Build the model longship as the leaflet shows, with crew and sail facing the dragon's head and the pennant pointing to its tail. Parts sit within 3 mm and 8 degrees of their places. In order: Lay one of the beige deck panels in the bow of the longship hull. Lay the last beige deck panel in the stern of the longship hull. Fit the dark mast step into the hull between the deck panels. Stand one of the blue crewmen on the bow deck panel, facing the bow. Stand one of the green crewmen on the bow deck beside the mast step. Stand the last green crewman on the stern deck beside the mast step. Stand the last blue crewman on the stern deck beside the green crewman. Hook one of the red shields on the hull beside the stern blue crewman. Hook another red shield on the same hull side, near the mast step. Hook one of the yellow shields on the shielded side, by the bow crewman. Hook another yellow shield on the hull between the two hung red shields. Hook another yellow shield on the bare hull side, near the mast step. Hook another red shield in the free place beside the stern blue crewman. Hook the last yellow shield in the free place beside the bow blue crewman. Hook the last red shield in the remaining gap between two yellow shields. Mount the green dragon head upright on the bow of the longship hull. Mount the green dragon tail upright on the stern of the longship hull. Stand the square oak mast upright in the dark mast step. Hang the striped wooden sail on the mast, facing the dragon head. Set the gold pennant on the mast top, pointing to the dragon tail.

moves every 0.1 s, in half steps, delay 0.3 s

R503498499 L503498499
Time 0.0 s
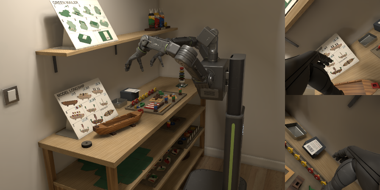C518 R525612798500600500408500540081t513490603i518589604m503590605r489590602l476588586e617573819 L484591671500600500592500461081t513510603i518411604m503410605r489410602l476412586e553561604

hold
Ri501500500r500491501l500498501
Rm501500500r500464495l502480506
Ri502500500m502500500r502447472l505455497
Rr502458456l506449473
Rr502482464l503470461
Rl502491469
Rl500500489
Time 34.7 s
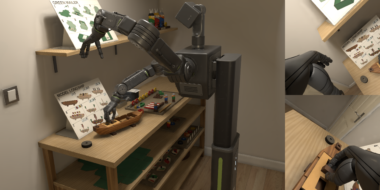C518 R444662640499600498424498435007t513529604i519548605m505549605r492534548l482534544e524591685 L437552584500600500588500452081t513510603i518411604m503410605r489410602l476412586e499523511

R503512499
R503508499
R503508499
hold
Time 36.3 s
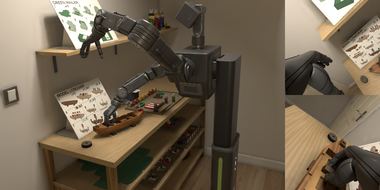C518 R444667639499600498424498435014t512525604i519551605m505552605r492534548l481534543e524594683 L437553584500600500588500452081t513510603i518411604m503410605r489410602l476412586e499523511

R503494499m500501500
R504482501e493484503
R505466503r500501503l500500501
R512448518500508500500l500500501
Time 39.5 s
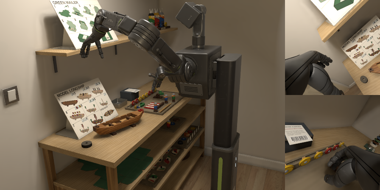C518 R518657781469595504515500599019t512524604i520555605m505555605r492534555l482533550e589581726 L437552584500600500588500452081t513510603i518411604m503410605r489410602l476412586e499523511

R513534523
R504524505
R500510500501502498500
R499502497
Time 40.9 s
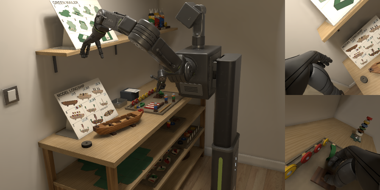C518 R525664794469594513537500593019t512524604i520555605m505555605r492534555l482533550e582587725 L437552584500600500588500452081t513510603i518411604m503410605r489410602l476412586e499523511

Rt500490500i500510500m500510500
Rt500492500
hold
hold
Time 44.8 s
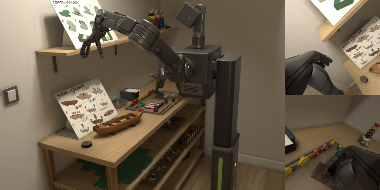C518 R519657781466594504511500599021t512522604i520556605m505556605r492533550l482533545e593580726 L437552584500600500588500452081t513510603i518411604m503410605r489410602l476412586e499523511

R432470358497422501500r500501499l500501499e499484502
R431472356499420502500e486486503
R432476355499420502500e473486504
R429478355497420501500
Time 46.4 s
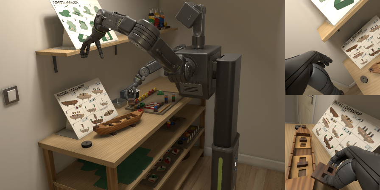C518 R471645682508594466402502482021t512522604i520556605m505556605r491535547l481535543e556579719 L437552584500600500588500452081t513510603i518411604m503410605r489410602l476412586e499523511

R455532399499448502500
R468540425499460502500
R483546457501476503500
R495542482
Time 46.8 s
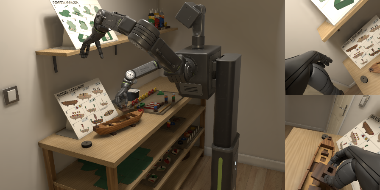C518 R460648659521594472418501443021t512522604i520556605m505556605r491535547l481535543e536588703 L437553584500600500588500452081t513510603i518411604m503410605r489410602l476412586e499523511

R501528496
hold
hold
R504500501
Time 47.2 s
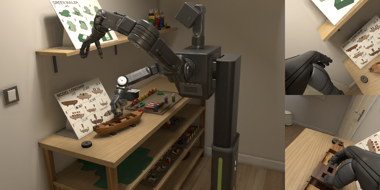C518 R457655651525594475427501431021t512522604i520556605m505556605r491535547l481535543e531594695 L437553583500600500588500452081t513510603i518411604m503410605r489410602l476412586e499523511

hold
hold
R506496502506502509500
R506494502512504515500
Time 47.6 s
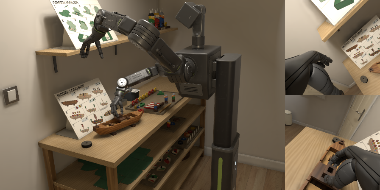C518 R457657651524594475427501432021t512522604i520556605m505556605r491535547l481535543e531594695 L437553583500600500588500452081t513510603i518411604m503410605r489410602l476412586e499523511

R506494502512504515500
R506498502
R504502501502502504500
R504504501
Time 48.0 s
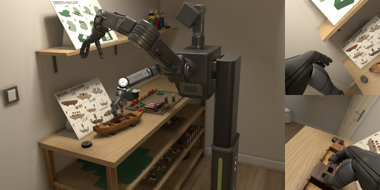C518 R457656652519596479426500433021t512522604i520556605m505556605r491535547l481535543e533592698 L437553584500600500588500452081t513510603i518411604m503410605r489410602l476412586e499523511

R503504499
R503504499
R506504499
R507502497
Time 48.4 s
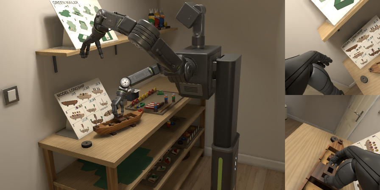C518 R457657652516597480425499434021t512522604i520556605m505556605r491535547l481535543e534592699 L437553583500600500588500452081t513510603i518411604m503410605r489410602l476412586e499523511

R506502499498500499500
R503502499495500497500
R502504501493500496500
R502504501493500496500
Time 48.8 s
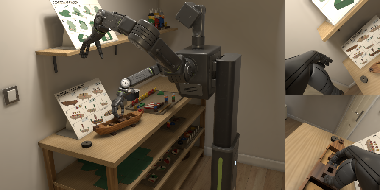C518 R458658651516597480425499434021t512522604i520556605m505556605r491535547l481535543e534593698 L437553584500600500588500452081t513510603i518411604m503410605r489410602l476412586e499523511

R502504501493500496500
R503504502494500494500
R503504502494500494500
R502504501494500494500
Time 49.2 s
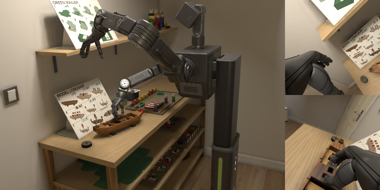C518 R457658651519596477425498434021t512522604i520556605m505556605r491535547l481535543e533595697 L437553584500600500588500452081t513510603i518411604m503410605r489410602l476412586e499523511

R502506501495500497500
R502508501
hold
hold
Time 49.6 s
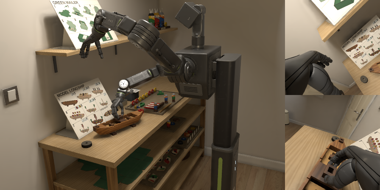C518 R457659652522594474425499434021t512522604i520556605m505556605r491535547l481535543e532596695 L437553584500600500588500452081t513510603i518411604m503410605r489410602l476412586e499523510

hold
hold
hold
R503498502
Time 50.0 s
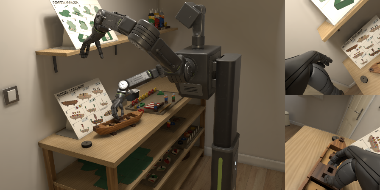C518 R457660652522594473425499434021t512522604i520556605m505556605r491535547l481535543e532597694 L437553584500600500588500452081t513510603i518411604m503410605r489410602l476412586e499523511

R505498503
hold
R505498503
hold
hold
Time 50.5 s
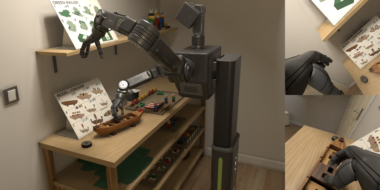C518 R457660652522594473425499434021t512522604i520556605m505556605r491535547l481535543e533597695 L437553584500600500588500452081t513510603i518411604m503410605r489410602l476412586e499523511

hold
R503508499
R504516501502500501500e496504492
R506518499e496504492
R504512501
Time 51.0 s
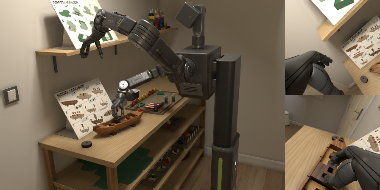C518 R457660652522594473425499434021t512522604i520556605m505556605r491535547l481535543e533597695 L437553584500600500588500452081t513510603i518411604m503410605r489410602l476412586e499523511

R503508499
R503508499
R503508499
R504510501
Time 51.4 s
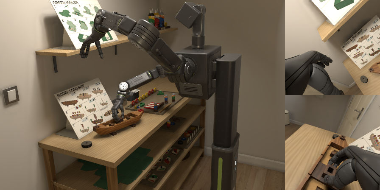C518 R458663652522594474425499434021t512522604i520556605m505556605r491535547l481535543e532598694 L437553584500600500588500452081t513510603i518411604m503410605r489410602l476412586e499523511

R504512501
R506514502
hold
hold
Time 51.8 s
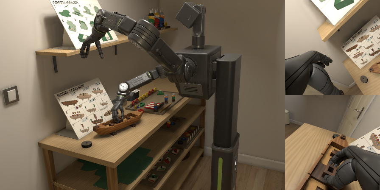C518 R457664652522594474425499434021t513523604i520557605m505557605r491535547l481535543e532599693 L437553583500600500588500452081t513510603i518411604m503410605r489410602l476412586e499523511

Rt501512497i499489497m500491496r500501500
hold
hold
R506498502
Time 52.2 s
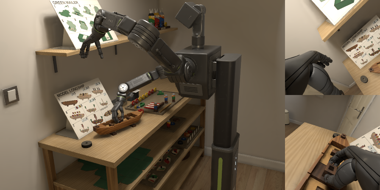C518 R457665652522594474425499434021t513524604i520558606m505557605r491535547l481535543e532599693 L437553583500600500588500452081t513510603i518411604m503410605r489410602l476412586e499523511

R506490502
R506484502
R506478502
R503476502t500514496i499492498m500493498
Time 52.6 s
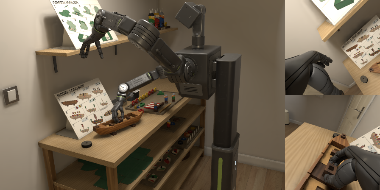C518 R457665652522594474425499434021t514523604i520557606m505557605r491536547l481535543e532599693 L437553583500600500588500452081t513510603i518411604m503410605r489410602l476412586e499523511

R503474499
R502476501
R503476499
R503476502
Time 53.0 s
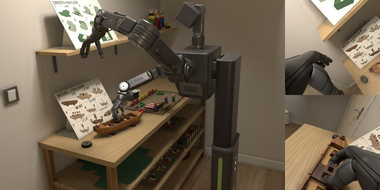C518 R458662652522594474425499434021t513522604i520556605m506556604r491536547l481535543e533597695 L437552584500600500588500452081t513510603i518411604m503410605r489410602l476412586e499523511

R503476502
hold
hold
hold
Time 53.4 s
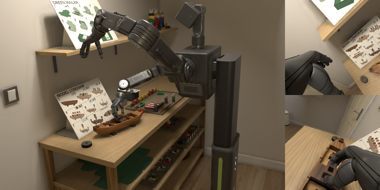C518 R457658652522594474425499434021t512522604i520556605m506556605r491536547l481535543e533595696 L437553584500600500588500452081t513510603i518411604m503410605r489410602l476412586e499523511

R503498499t502515496
hold
hold
R504498498500502507500
R504496498500502514500
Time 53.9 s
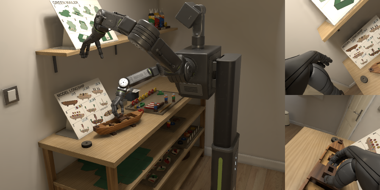C518 R457657652522594474425499434021t512522604i520556605m506556605r491536547l481535543e533594697 L437553583500600500588500452081t513510603i518411604m503410605r489410602l476412586e499523511

R505496496498504521500
R506496499500504522500e521502522
R506498499
R504502501500500507500
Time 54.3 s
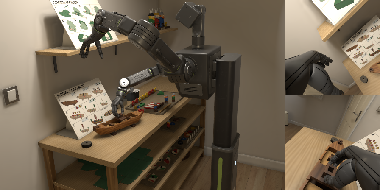C518 R457656652517595473425495434021t512522604i520556605m506556605r491536547l481535543e535595699 L437553583500600500588500452081t513510603i518411604m503410605r489410602l476412586e499523511

R503504499
R501504498
R503504499
R503504499
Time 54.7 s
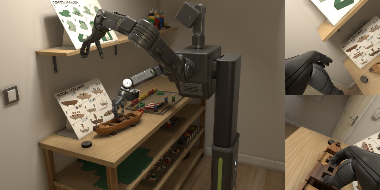C518 R457657652509596473425489435021t512522604i520556605m506556605r491536547l481535543e537595701 L437552584500600500588500452081t513510603i518411604m503410605r489410602l476412586e499523510

R506504499
R507502497
R507502497497500498500
R503504499493500496500
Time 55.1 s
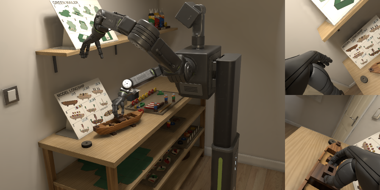C518 R457658651509596473425489435021t512522604i520556605m506556605r491536547l481535543e537596700 L437553584500600500588500452081t513510603i518411604m503410605r489410602l476412586e499523510

R502506501492500494500
R501506503493500493500
R501506503491500492500t503515496m499494498
R502506501491500492500
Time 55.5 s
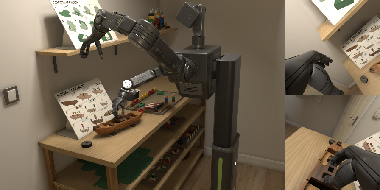C518 R458658651511595471425489435021t512522604i520556605m506556605r491536547l481535543e537597699 L437553584500600500588500452081t513510603i518411604m503410605r489410602l476412586e499523510

R502506501
R502508501
hold
hold
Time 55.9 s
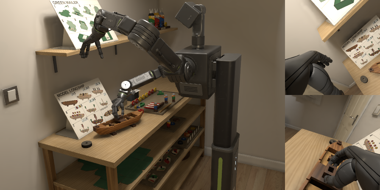C518 R457660651515593466424489436021t512522604i520556605m505556605r491536547l481535543e536599697 L437553584500600500588500452081t513510603i518411604m503410605r489410602l476412586e499523510

hold
R504508501499500502500
R504518501499498502500
R504520501
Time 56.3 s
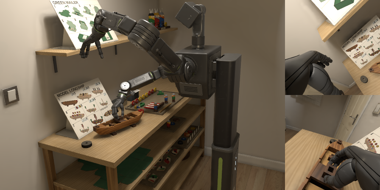C518 R457661651516593466424489436021t513522604i520556605m505556605r491536547l481535543e535600696 L437552583500600500588500452081t513510603i518411604m503410605r489410602l476412586e499523510

R503514499499498502500
R503508499
R504506501
R504508501
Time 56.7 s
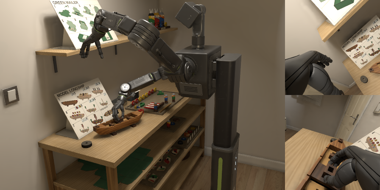C518 R457664652516592465425488435021t513522604i520556605m505556605r491536547l481535543e535602695 L437553584500600500588500452081t513510603i518411604m503410605r489410602l476412586e499523510

R504508501
R503510499
R502508501
hold
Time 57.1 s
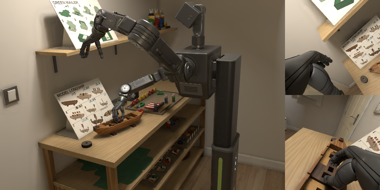C518 R457665651515592465425488435021t513522604i520556605m505556605r491536547l481535543e535603694 L437553584500600500588500452081t513510603i518411604m503410605r489410602l476412586e499523510

R503502499
R504500501
hold
hold
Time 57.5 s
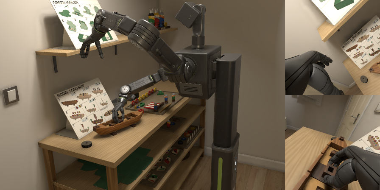C518 R457667652515592465425488435021t513522604i520556605m505556605r491536547l481535543e535604693 L437552584500600500588500452081t513510603i518411604m503410605r489410602l476412586e499523510

Rt501511498i499494499m500496499
Rt500504500i500498500m500498500
Rt500499500i500501500m500501500
Rt500499500m500501500
Rt500498500i500502500m500502500
Rt500498500i500502500m500502500
Rt500495500i500506500m500505500r500499501l500499501
Rt500494500i500506500m500506500r500499504
Rt500496500r500499503l500499502
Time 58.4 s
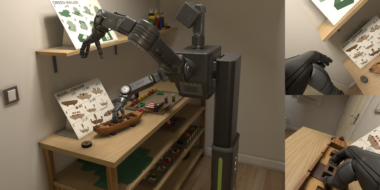C518 R457667652515592465425488435027t513519605i520559606m505559605r491536547l481535543e535604693 L437553584500600500588500452081t513510603i518411604m503410605r489410602l476412586e499523511

Rr500499505l501499505
Rr500499504l501499504
Rr500499504l500500502
R503496499r500500502l500500501
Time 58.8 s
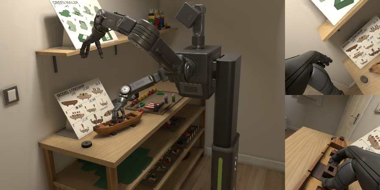C518 R457667652515592465425488435037t513514605i520565606m505564605r491534551l482534546e535604693 L437553584500600500588500452081t513510603i518411604m503410605r489410602l476412586e499523510

R503484499l500500501
R503468502r500500501e497476515
R510446510502498501500e505464532
R521432522503496502500
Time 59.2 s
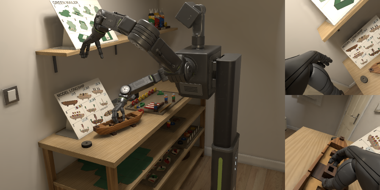C518 R457666651515592465425488435038t513514605i520565606m505565605r491534555l482534549e535604694 L437553584500600500588500452081t513510603i518411604m503410605r489410602l476412586e499523510

R548432547507488504500l501500501
R575444575511482505500
R595460596514478507500e577462579
R604470607516474508500l500499500e586464573
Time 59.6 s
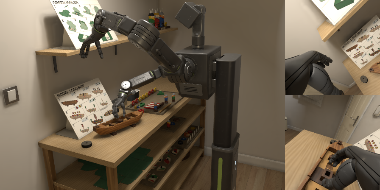C518 R460656655515593468427488433038t513514605i520565606m505565605r491534556l482533549e539597701 L437553583500600500588500452081t513510603i518411604m503410605r489410602l476412586e499523511

R607480609515472510500e592470564
R609486610515472510500e593476556
R609492610515474510500e596480548
R611494611517474511500e600480541
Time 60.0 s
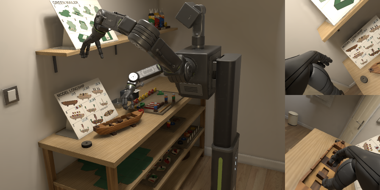C518 R477650672513597478437491423038t513514605i520565606m505565605r491534556l482533550e553590715 L437552584500600500588500452081t513510603i518411604m503410605r489410602l476412586e499523510

R609498610517472511500e597482532
R607504609514472512500e592484524
R599508601512474511500
R591512590510478510500
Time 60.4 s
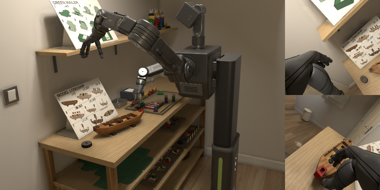C518 R495649692509599489451495413038t513514605i520565606m505565605r491534556l482533550e571587723 L437552584500600500588500452081t513510603i518411604m503410605r489410602l476412586e499523510

R577516576509482508500
R564520563507484507500
R545522545506488506500
R531522529505492503500
